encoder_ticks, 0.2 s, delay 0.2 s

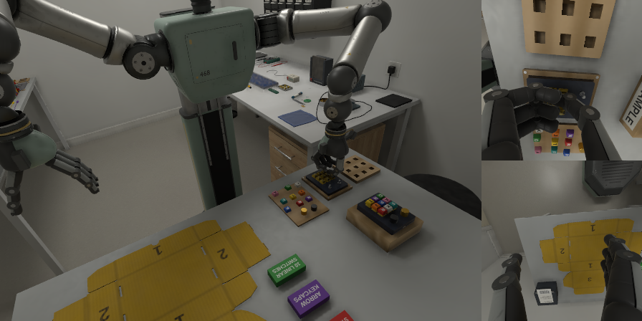R joints -7 126 -1 105 -71 32 22, 419 -525 263, 0 0 -100, 0 100 0, 126, tips 0 -75 145, 23 74 147, 0 74 147, -23 74 147. L joints 98 39 -117 110 -67 -2 -20, 483 199 35, 2 -1 -100, 100 2 2, 0, tips 0 -9 135, 23 -11 108, 0 -11 108, -23 -11 108. Torso joints 712. Base. Camera 998 -339 603, -76 33 -56, 46 88 -10
1963,3482,2042,3238,1245,2412,2304,126,0,-75,145,23,74,147,0,74,147,-23,74,147,3164,2497,721,3296,1288,2022,1815,0,0,-9,135,23,-11,108,0,-11,108,-23,-11,108,712,0,0,2048

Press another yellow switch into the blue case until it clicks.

1966,3485,2042,3237,1243,2416,2302,126,0,-75,145,23,74,147,0,74,147,-23,74,147,3199,2497,717,3308,1274,2057,1824,0,0,2,146,23,-11,109,0,-11,108,-23,-11,109,709,0,0,2048
